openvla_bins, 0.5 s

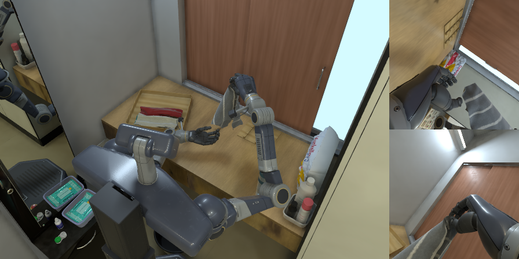R 163 -189 1451, -26 -18 95, -19 -96 -23, 0, tips 17 46 121, 22 59 126, 4 55 124, -13 51 122, -28 53 109. L 94 2 1749, 65 -30 -70, -76 -34 -56, 40, tips 15 -19 124, 21 -74 125, 4 -74 125, -13 -75 122, -28 -77 110. Base. Camera 2235, -1 -70 -72

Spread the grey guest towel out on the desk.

136 129 127 125 106 102 0 128 128 128 128 128 128 128 128 128 128 128 128 128 128 128 129 129 125 128 134 134 105 128 128 128 128 128 128 128 128 128 128 128 128 128 128 128 128 128 128
